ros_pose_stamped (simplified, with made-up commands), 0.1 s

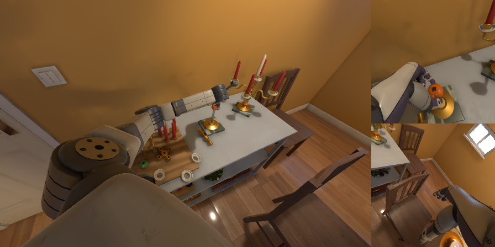R 487 -390 1202, 0 0 -100, 100 0 0, 96, tips 15 -12 123, 21 106 124, 4 106 125, -13 107 122, -28 104 102. L 701 352 969, 37 -13 -92, -32 -95 0, 24, tips 15 -17 124, 15 -67 124, 7 -45 63, -10 -43 56, -22 -42 51. Base. Head 42 47. Camera 109 54 1487, 51 46 -73, 67 -74 0
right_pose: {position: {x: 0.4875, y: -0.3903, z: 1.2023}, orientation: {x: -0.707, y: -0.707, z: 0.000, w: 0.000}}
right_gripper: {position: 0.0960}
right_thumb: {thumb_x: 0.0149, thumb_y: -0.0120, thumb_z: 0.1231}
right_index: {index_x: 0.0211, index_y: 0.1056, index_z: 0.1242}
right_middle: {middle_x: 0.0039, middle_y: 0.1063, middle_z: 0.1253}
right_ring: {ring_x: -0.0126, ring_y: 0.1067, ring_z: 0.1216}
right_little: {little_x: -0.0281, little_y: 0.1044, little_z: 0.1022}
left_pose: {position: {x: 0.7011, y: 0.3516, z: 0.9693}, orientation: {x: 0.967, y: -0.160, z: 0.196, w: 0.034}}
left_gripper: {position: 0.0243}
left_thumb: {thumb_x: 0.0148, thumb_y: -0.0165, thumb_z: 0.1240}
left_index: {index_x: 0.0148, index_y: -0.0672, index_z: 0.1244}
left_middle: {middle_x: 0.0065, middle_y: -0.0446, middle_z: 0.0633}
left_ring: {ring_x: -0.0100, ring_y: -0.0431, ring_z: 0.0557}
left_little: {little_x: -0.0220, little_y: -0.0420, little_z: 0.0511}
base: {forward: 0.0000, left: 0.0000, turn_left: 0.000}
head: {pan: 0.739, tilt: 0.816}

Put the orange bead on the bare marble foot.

right_pose: {position: {x: 0.4876, y: -0.3905, z: 1.2022}, orientation: {x: -0.707, y: -0.707, z: 0.000, w: 0.000}}
left_pose: {position: {x: 0.7012, y: 0.3513, z: 0.9605}, orientation: {x: 0.967, y: -0.160, z: 0.196, w: 0.034}}
left_gripper: {position: 0.0090}
left_thumb: {thumb_x: 0.0163, thumb_y: -0.0329, thumb_z: 0.1212}
left_index: {index_x: 0.0171, index_y: -0.0522, index_z: 0.1203}
left_middle: {middle_x: 0.0065, middle_y: -0.0441, middle_z: 0.0637}
left_ring: {ring_x: -0.0103, ring_y: -0.0425, ring_z: 0.0558}
left_little: {little_x: -0.0216, little_y: -0.0420, little_z: 0.0512}
